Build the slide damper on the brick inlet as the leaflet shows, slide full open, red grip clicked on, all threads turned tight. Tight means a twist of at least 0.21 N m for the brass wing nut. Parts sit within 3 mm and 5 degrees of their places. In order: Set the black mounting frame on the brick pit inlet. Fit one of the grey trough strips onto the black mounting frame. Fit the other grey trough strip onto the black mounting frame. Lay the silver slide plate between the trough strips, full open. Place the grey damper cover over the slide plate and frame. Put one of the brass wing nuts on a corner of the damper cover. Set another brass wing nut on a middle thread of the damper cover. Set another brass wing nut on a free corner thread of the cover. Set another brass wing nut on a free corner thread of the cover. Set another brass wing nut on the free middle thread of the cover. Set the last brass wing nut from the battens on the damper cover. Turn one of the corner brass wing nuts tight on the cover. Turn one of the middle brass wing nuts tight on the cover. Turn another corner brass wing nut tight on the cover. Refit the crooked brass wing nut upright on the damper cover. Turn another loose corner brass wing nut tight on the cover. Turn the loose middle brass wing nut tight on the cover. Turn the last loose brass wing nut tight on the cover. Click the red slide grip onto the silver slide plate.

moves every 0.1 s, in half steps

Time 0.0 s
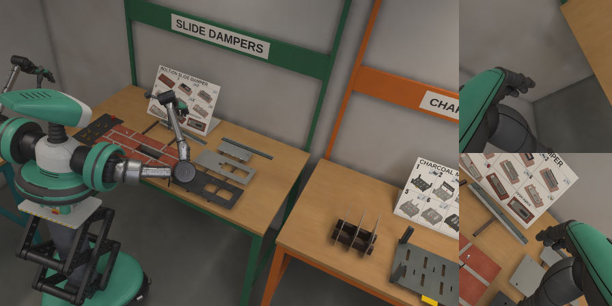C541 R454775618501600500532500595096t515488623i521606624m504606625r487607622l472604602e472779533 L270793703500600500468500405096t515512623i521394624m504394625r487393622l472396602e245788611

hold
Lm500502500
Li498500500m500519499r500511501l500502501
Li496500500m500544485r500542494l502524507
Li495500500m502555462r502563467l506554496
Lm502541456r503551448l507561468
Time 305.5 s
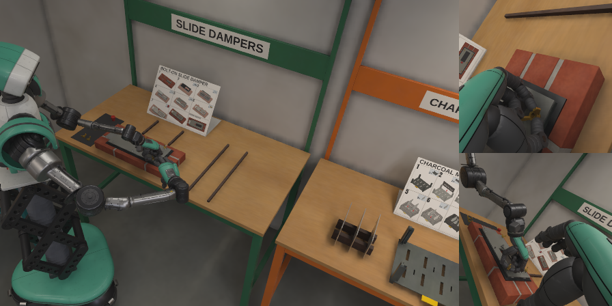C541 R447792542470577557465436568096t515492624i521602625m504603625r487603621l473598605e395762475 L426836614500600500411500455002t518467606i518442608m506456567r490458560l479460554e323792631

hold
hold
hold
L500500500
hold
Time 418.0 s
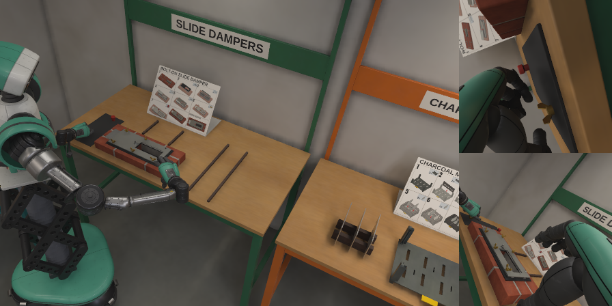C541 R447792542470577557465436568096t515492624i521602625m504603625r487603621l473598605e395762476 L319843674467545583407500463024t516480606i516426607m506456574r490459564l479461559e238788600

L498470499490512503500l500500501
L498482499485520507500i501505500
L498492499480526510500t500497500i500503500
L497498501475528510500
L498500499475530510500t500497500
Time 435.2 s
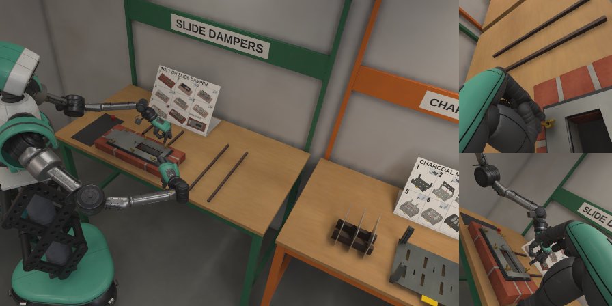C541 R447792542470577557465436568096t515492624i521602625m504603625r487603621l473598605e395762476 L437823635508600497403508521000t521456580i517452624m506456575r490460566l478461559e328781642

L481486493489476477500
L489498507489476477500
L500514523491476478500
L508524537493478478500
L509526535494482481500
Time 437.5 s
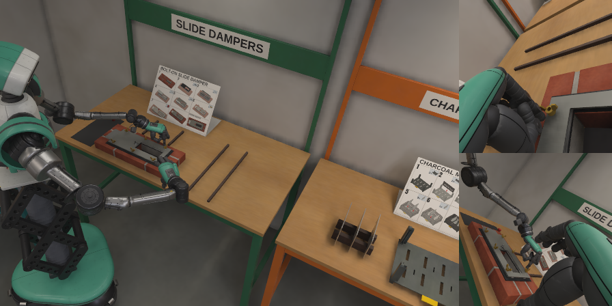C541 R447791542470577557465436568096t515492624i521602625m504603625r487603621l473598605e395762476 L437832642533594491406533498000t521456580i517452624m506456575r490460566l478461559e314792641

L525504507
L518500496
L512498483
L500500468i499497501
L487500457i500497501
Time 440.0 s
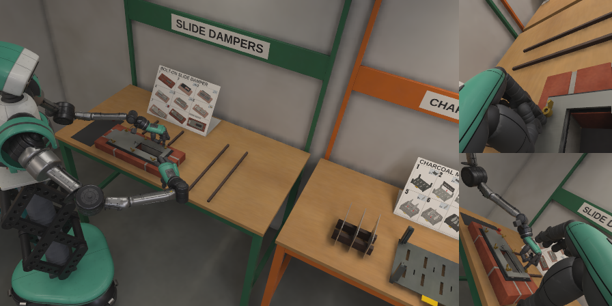C541 R447791542470577557465436568096t515492624i521602625m504603625r487603621l473598605e395762476 L438833641533594491406533498000t521456580i519460621m506456575r490460566l478461559e315792640

L527498507i499497501
L517498487i499494503
L502498471i499493503
L487500457i499493503
L476500454i499496501
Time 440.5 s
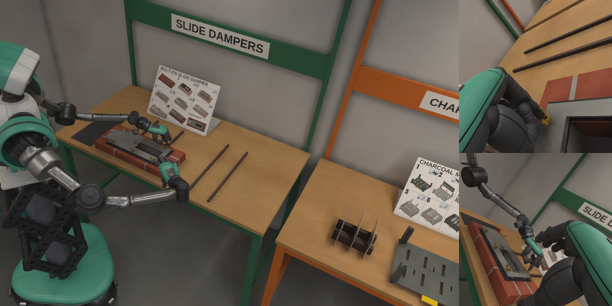C541 R447792543470577557465436568096t515492624i521602625m504603625r487603621l473598605e396762476 L439832638533594492406533497000t521456580i516446626m506456575r490460566l478461559e317792639

L470502458
L470504481i500504499
L478506507i501506498
L495502532i500504499
L512502544i501505498
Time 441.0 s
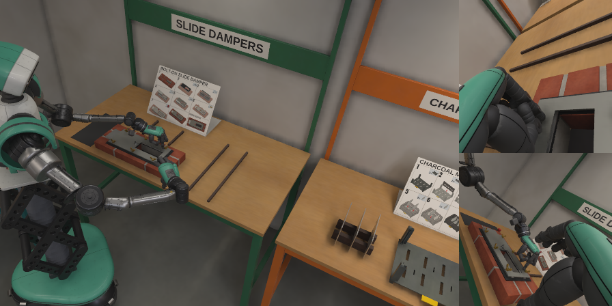C541 R447791542470577557465436568096t515492624i521602625m504603625r487603621l473598605e395762476 L436833637533594491406533498000t521456580i517454624m506456575r490460566l478461559e312794639

L524500540
L529500531i500499500
L525498507i499495502
L515500486i499493503
L500500468i498493503
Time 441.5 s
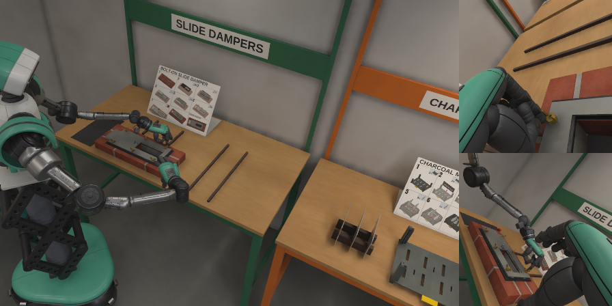C541 R447792542470577557465436568096t515492624i521602625m504603625r487603621l473598605e395762476 L441833641533594491406533498000t521456580i518457622m506456575r490460566l478461559e318790640

L487500457i499494502
L477500456
L471502462
L473502486i502511497
L480500510i501509497
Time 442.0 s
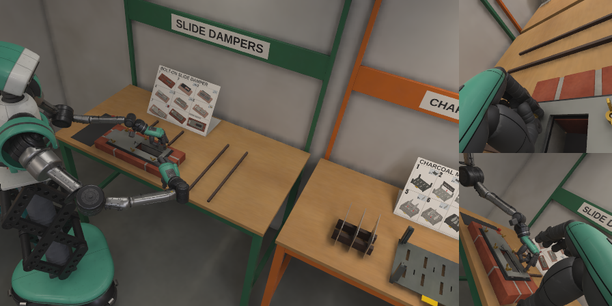C541 R447792542470577557465436568096t515492624i521602625m504603625r487603621l473598605e395762476 L436833634533594492406533498000t521456580i517447626m506456575r490460566l478461559e313794638

L495500532i501508497
L511502542i501506497
L522500539i500499500
L526500534i500501500
L515500518i499497502
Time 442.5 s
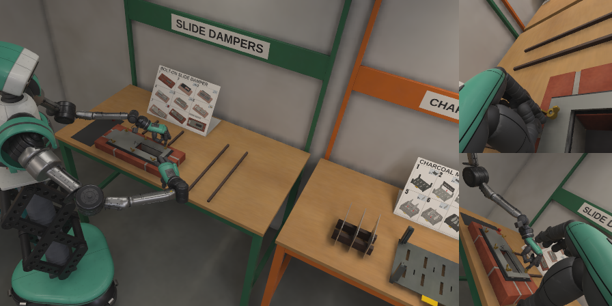C541 R447791542470577557465436568096t515492624i521602625m504603625r487603621l473598605e395762476 L439833642533594491406533498000t521456580i518458622m506456575r490460566l478461559e316791641

L500502500i499499501
L493500495i500501500
hold
Li500498501
Li499495502
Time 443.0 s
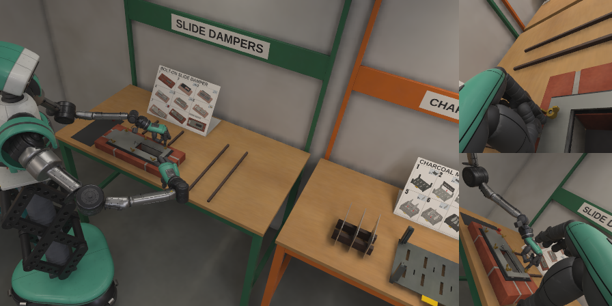C541 R447792542470577557465436568096t515492624i521602625m504603625r487603621l473598605e395762476 L438833642533594491406533498000t521456580i518457623m506456575r490460566l478461559e316791641

L500500500500502500500i499494502
L505500498500512500500i500499500
L510500497500520500500
L512500496500526500500i500498501
L512500496500528500500i499497502
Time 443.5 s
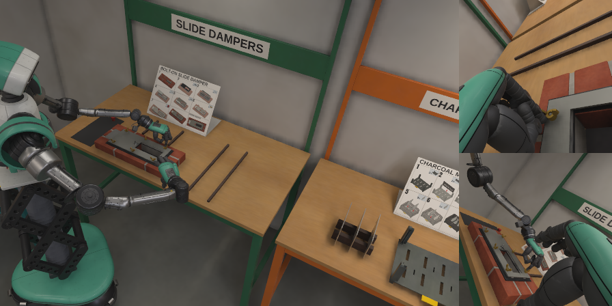C541 R447791542470577557465436568096t515492624i521602625m504603625r487603621l473598605e395762476 L440833641531594487406533512000t521456580i518457622m506456575r490460566l478461559e319787643

L511500493500528500500
L510500491500528500500i499496502
L508500488498528499500i499493503
L507500486498528499500i498492503
L498500499502492501500i498491503
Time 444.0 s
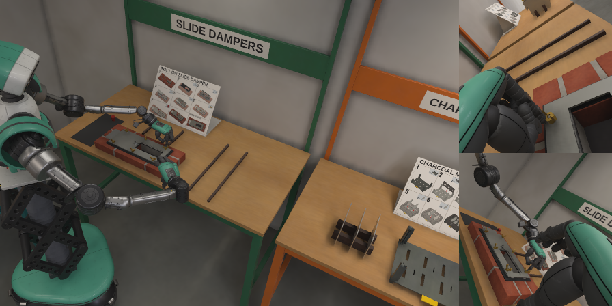C541 R447791542470577557465436568096t515492624i521602625m504603625r487603621l473598605e395762476 L442833640528594480412533533000t521456580i518456623m506456575r490460566l478461559e328782643

hold
Li498492502
hold
hold
Li499494501
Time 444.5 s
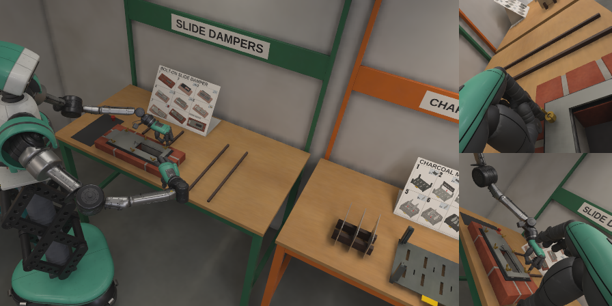C541 R447792542470577557465436568096t515492624i521602625m504603625r487603621l473598605e395762476 L441833641529594483409532526000t521456580i517452625m506456575r490460566l478461559e324783644

L499498496
L499498489498500499500
L498498482
L496498475
L495498473
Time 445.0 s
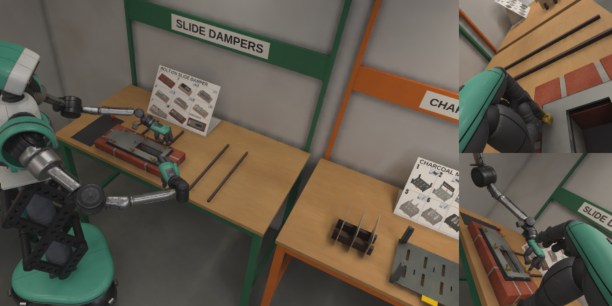C541 R447792543470577557465436568096t515492624i521602625m504603625r487603621l473598605e395762476 L441833639529594483409533525000t521456580i517450625m506456575r490460566l478461559e323784644

L496498469
L496498469
L495498471
Li500498500
Li500501500
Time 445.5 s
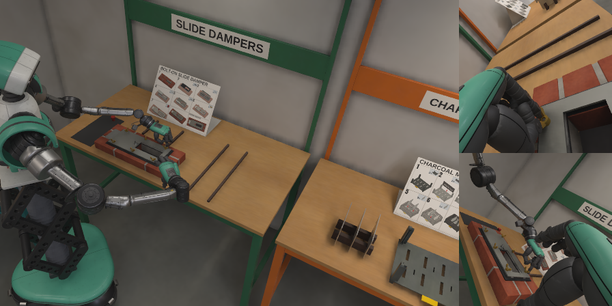C541 R447792543470577557465436568096t515492624i521602625m504603625r487603621l473598605e396762476 L441833638529594483409533524000t521456580i516448626m506456575r490460566l478461559e322785644

hold
hold
L497498472i500502499
L496498469
L495498465
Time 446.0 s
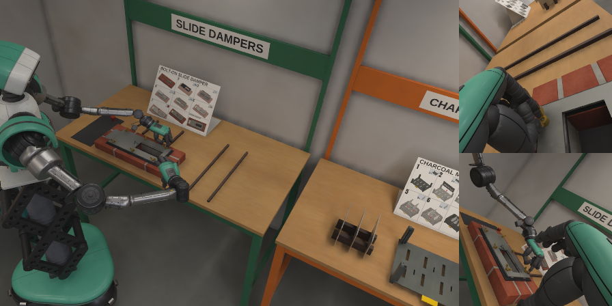C541 R447792543470577557465436568096t515492624i521602625m504603625r487603621l473598605e395762476 L440833638530594483409533524000t521456580i516447626m506456575r490460566l478461559e322785644

L495498465
L495498465i501505499
hold
L497498467497504501500i501506498
hold
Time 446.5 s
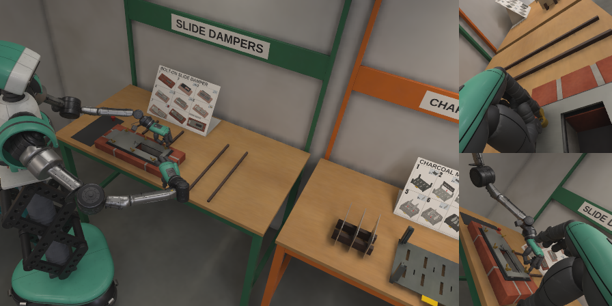C541 R447792543470577557465436568096t515492624i521602625m504603625r487603621l473598605e395762476 L440833637530594483409533524000t521456580i516447626m506456575r490460566l478461559e322785644

Li501507498
Li501508498
L494498468
L493498466i502509497
L492498461i502510497
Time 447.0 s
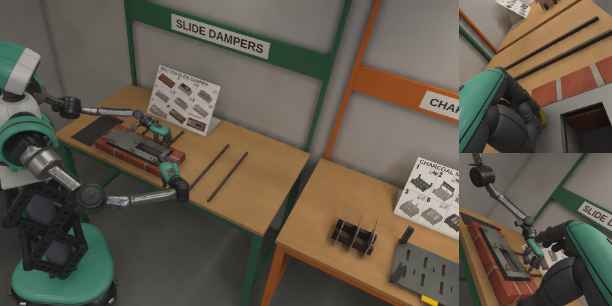C541 R447792543470577557465436568096t515492624i521602625m504603625r487603621l473598605e395762476 L440833637530594483409533524000t521456580i516447626m506456575r490460566l478461559e322785644

L490498461
L490498461
L490500467i502513496
Li502512495
Li499500500
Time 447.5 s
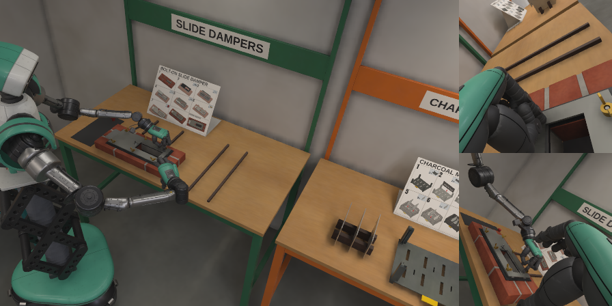C541 R446791541470577557465436568096t515492624i521602625m504603625r487603621l473598605e395762475 L439833631529594482409533526000t521456580i518459622m506456575r490460566l478461559e321787643

L501502504i499497501
Li499496502
Li500497501
L500498500i500498501
L499498502i500498501
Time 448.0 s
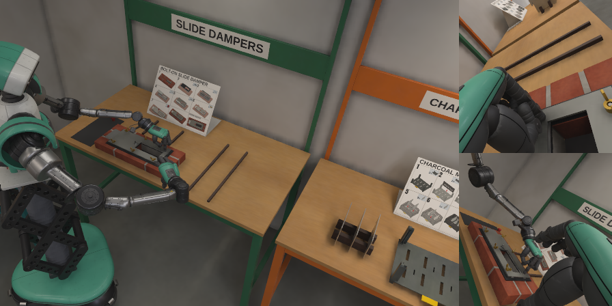C541 R447792542470577557465436568096t515492624i521602625m504603625r487603621l473598605e395762476 L439833632529594482409533526000t521456580i518453624m506456575r490460566l478461559e321787643

hold
hold
hold
L500484500
L498468499
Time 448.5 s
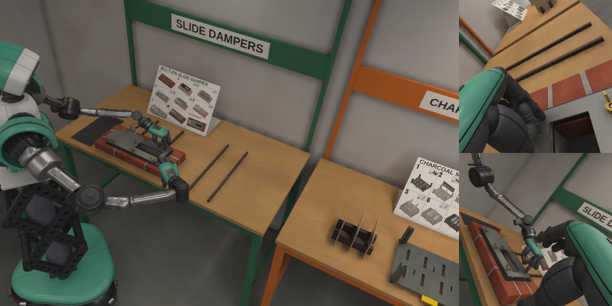C541 R447792542470577557465436568096t515492624i521602625m504603625r487603621l473598605e395762476 L439832632529594482409533525000t521456580i518452625m506456575r490460566l478461559e321786643

L487458502500492500500
L472460507500482500500
L459466509500472500500
L451476513500466500500
L449482514500464500500
